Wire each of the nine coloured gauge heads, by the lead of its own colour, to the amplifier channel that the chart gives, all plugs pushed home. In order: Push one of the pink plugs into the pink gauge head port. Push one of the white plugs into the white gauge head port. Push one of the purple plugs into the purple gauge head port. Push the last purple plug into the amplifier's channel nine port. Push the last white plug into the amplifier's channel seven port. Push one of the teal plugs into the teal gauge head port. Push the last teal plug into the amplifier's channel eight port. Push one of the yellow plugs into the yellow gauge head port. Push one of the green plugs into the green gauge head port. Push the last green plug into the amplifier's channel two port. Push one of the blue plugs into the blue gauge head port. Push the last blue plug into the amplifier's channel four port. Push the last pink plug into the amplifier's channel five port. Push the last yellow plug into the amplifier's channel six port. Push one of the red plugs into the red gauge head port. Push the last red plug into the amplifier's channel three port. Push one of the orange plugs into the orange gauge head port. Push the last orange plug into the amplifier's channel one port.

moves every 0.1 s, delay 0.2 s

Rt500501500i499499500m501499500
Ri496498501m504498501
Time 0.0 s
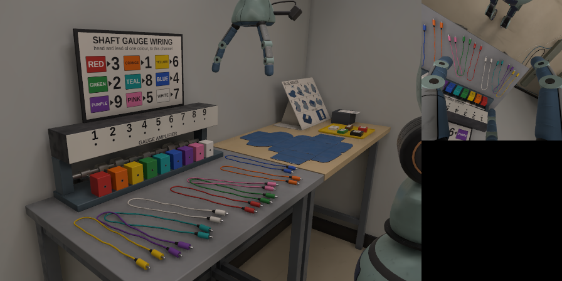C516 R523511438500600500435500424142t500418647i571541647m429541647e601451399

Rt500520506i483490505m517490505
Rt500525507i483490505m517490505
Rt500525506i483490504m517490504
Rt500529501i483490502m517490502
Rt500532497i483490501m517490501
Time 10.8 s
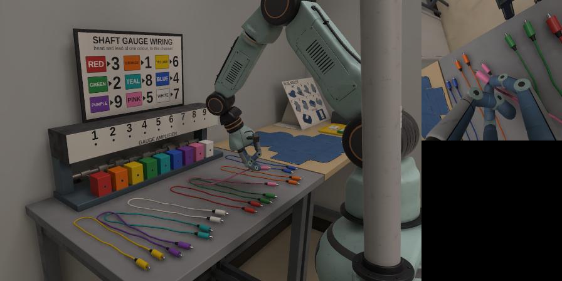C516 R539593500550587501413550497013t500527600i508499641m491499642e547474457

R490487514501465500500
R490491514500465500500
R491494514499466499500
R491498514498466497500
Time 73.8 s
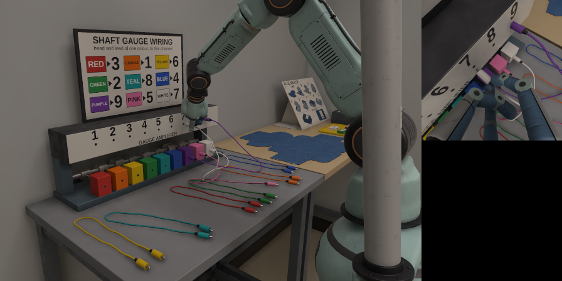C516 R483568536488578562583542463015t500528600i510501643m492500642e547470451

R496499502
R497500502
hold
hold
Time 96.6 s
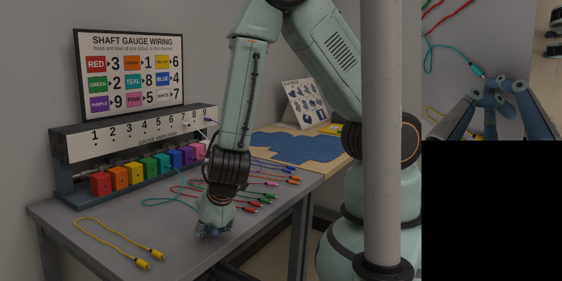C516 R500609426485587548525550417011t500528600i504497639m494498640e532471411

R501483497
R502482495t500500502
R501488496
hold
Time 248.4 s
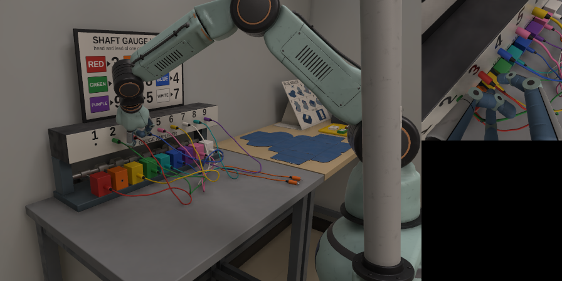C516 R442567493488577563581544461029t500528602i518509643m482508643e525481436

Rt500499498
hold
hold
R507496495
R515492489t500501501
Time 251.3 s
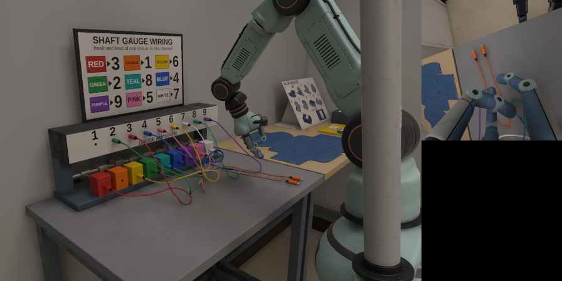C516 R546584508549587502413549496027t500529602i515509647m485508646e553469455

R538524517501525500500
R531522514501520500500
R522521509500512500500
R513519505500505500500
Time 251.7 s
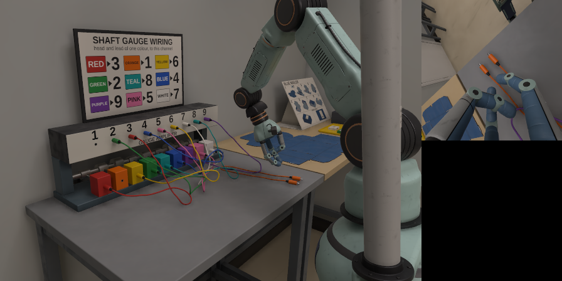C516 R563595516546587482419550531027t500529602i515509647m485508646e557477470

R506511502
hold
hold
R504504499500502500500
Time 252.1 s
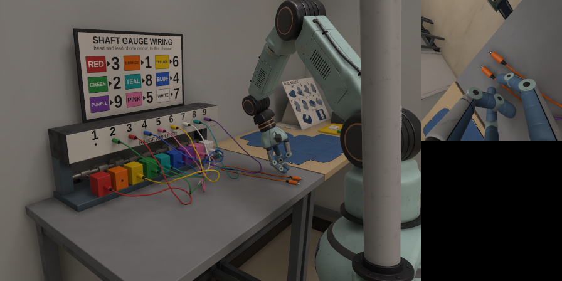C516 R568601518545587478422550538027t500529602i515509647m485508646e560482477

R508508499500504500500
R509510499
R508510497500501500500
R505509497
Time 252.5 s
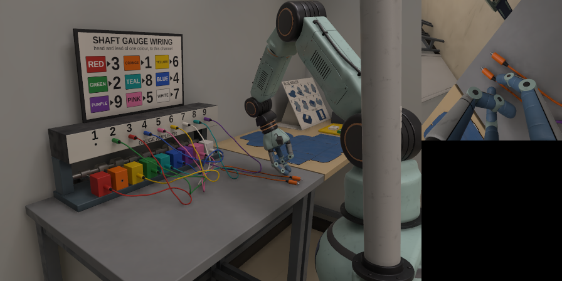C516 R570603518544587477423550540027t500529602i515509647m485508646e560483478

R502507499
R500507500
R500507500
R500505500
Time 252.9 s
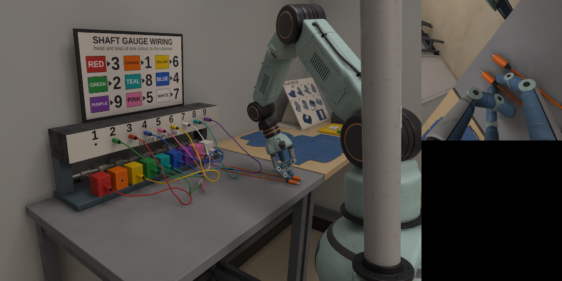C516 R572606517544587476423550541027t500529602i515509647m485508646e561484479

Rm500502501
Ri500503502m500504502
Ri500505502m500506502
Ri491499500m509499500
Ri484493491m516494491
Ri487494492m513494492
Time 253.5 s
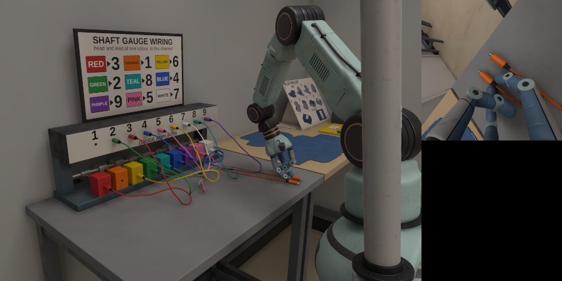C516 R572608517544587476423550541025t500529602i515507646m485507646e560485480

Ri491497494m509497494
Ri492501497m508501497
Ri492501497
Rt500499498
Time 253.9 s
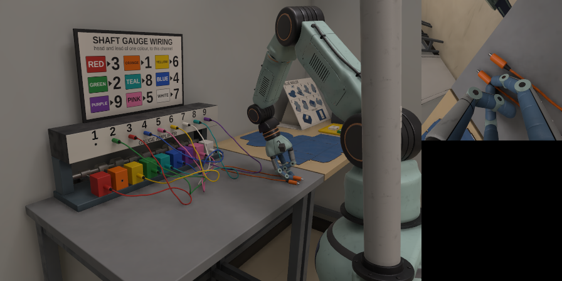C516 R572608517544587476423550541015t500529602i509502643m491502643e560485480

hold
hold
hold
hold
Ri485493490m515493490
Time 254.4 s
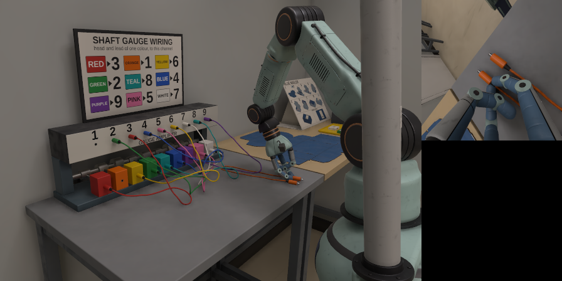C516 R572608517544587476423550541015t500528600i509504644m491504644e560485480

Rt500500501
Rt500501502i486494491m514494491
Ri487498493m514498493
Ri487500493
Rt500499498m513500493
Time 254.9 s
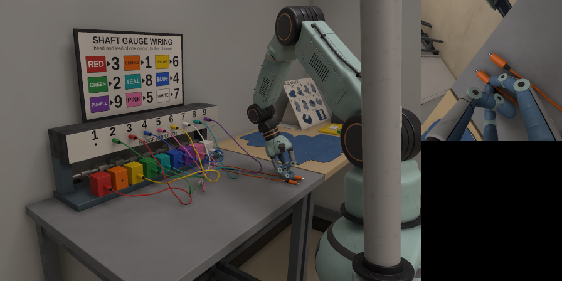C516 R572608517544587476423550541014t500528601i508500643m491500643e560485480

Rm513499493
hold
hold
R499490500
R498479500
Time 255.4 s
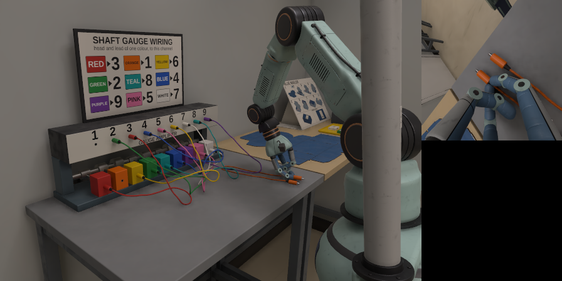C516 R572608517544587476423550541014t500527600i508500643m491500643e560485480

R495466498500496500500
R491457497500492500500
R484449494500485499500
R477446490500479499500
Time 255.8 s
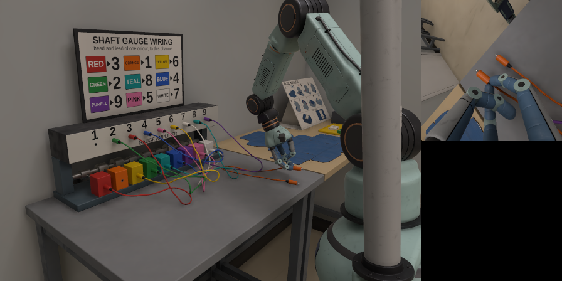C516 R571597517544587478422549538014t500527600i508500643m491500643e561480476

R471449486500475500500
R467455483499473500500
R463459480499471499500
R460466478500471499500
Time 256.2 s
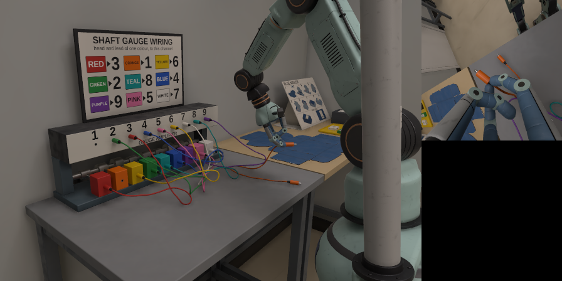C516 R562578513549587492414549516014t500527600i508500642m491500643e561467458

R459473476500471500500
R457478474499470500500
R456483473499469500500
R455488473499469500500
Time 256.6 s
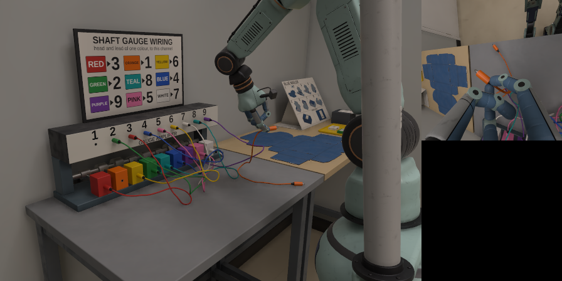C516 R542561503547587517418550472014t500527600i508500642m491500643e563459441

R455493473499470499500
R455496472498469498500
R455500473496469496500
R455504474494469494500
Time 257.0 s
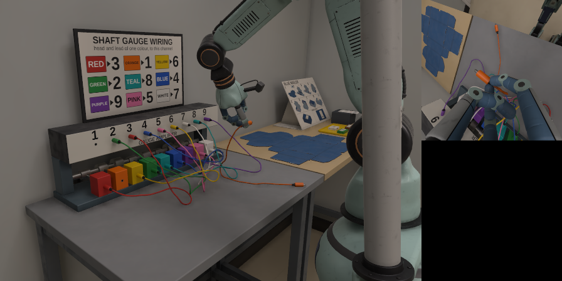C516 R523556491536586536440551438014t500527600i508500642m491500643e564456432

R455509475494470491500
R455512476495471489500
R457514477496471488500
R458517478498471486500
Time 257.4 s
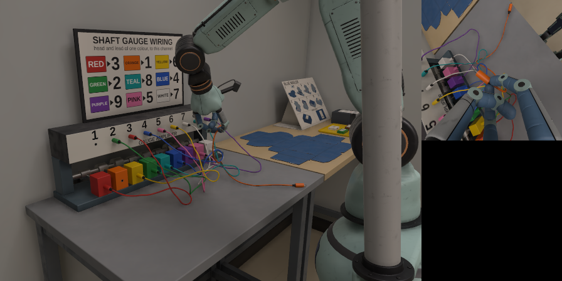C516 R505558481528585544476550417014t500527600i508500642m491500643e558458430

R458520480500472486500
R457523481501472486500
R458526484502472486500
R459530486504472486500
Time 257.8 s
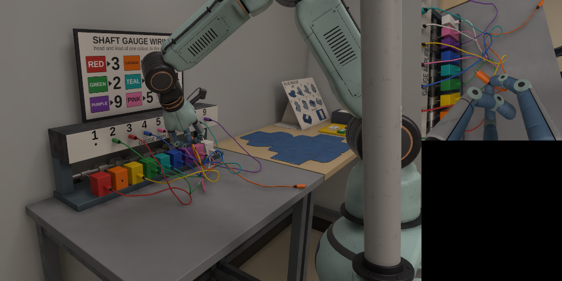C516 R484566470524580554529547417014t500527600i508500642m491500643e542465429

R459534489505472488500
R459536493506472490500
R459538500507473492500
R460539506506475494500
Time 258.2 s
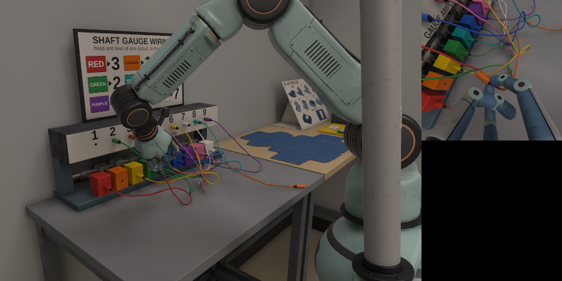C516 R468577465517573566565542437014t500527600i508500642m491500643e526477424

R462537513504482496500
R467530518502491499500
R475519518
R482512516
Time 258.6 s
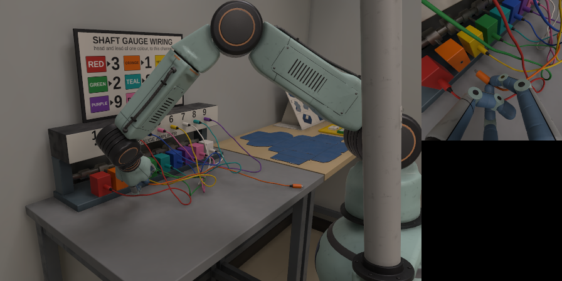C516 R448595467500566575587537467014t500527600i508500642m491500643e513492422

R491505510
hold
hold
R500500500
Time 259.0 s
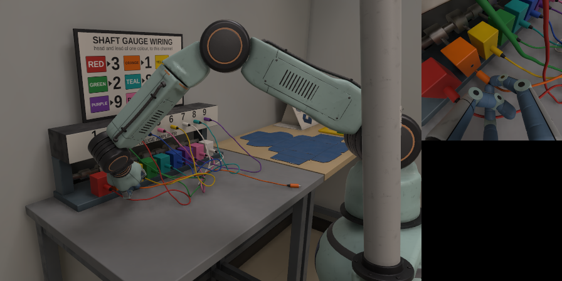C516 R442599472498566575587538469014t500527600i508500642m491500643e508500425

hold
R498500502499501500500
R496499504498503498500
R496500505498504498500
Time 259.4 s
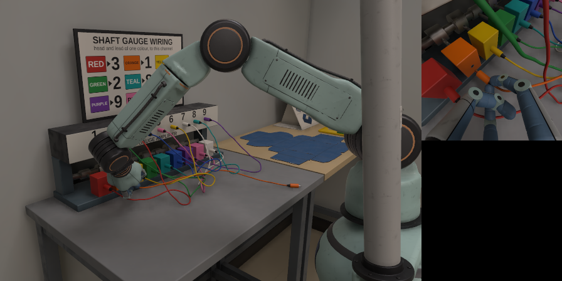C516 R442599472498566575587538469014t500527600i508500642m491500643e508500425

R496501504
R496500503
R496499503
hold
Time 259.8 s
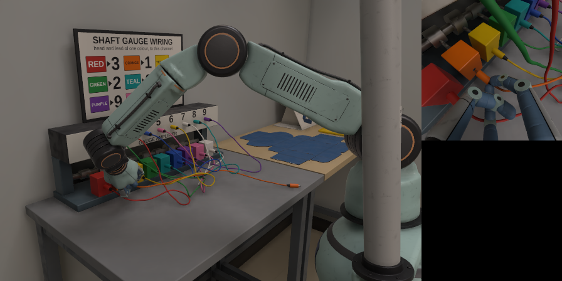C516 R440599474502568574586536464014t500527600i508500642m491500643e507502426

R498500501
hold
hold
R497500503
R495500504
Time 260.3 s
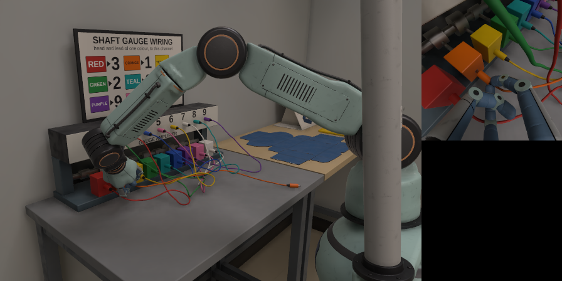C516 R439599475502568574586536464014t500527600i508501643m491501643e507503426

R496500503
hold
hold
R498500501
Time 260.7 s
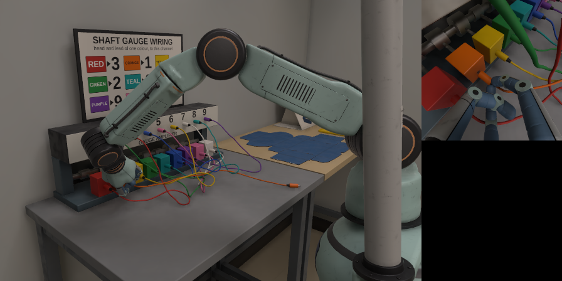C516 R438599475502568573586536464014t500527600i508503643m492503643e506504427

R497499501
R495499503
R493499505
R492500506
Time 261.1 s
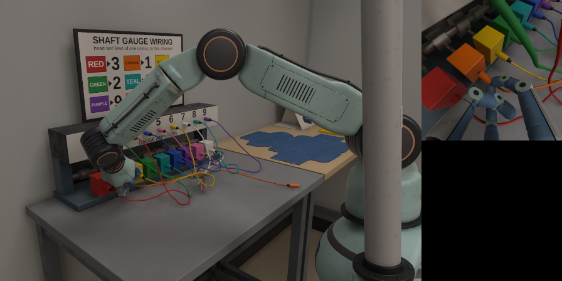C516 R438598475502568573586536464014t500527600i508503643m492504643e506504427

R492500506500500500500
R494500505
R497501503
R501501501t500501501
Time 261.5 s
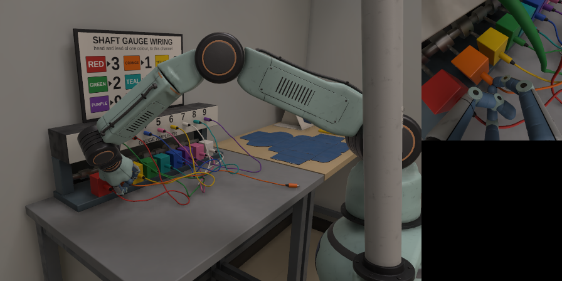C516 R436598476503568573586535464016t500527600i509506644m492507644e506506427

R504502499t500501502
R503502499
R501501499i488497493m513497493
Rt500500498i488499494
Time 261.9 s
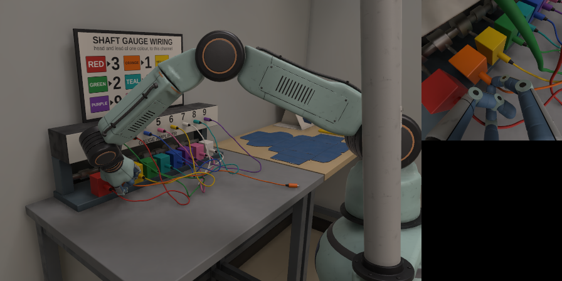C516 R437598476502568573586536464015t500528602i508503643m491503643e506505427

R500500500
Rt500499498i506504500m495503499
Ri507504499m493504499
Ri507504499m493504499
Rt500500501i509505501m492505501
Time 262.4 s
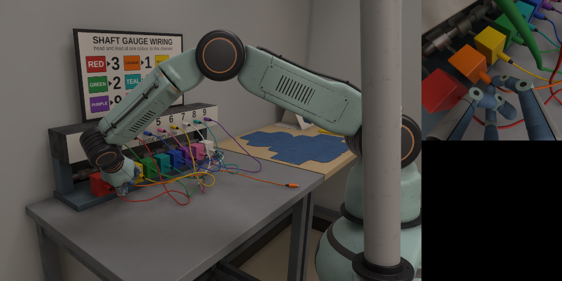C516 R437598476502568573586536464016t500528600i509503643m491503643e506504427

Rt500501502i503503504m497503503
Ri499501503m500502503
Rt500501502m502500503
Rt500500501i497500501m502500502
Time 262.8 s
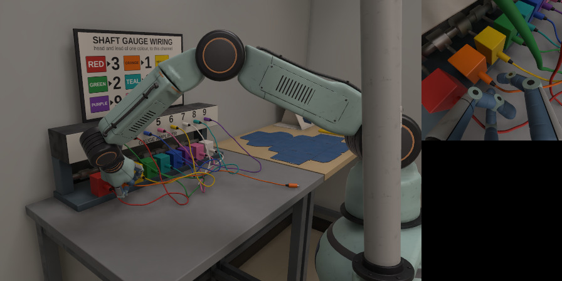C516 R437598476502568573586536464029t500528601i518509644m483508644e506504427

hold
hold
R505494496i500500501
R512486491
R521477486500502500500
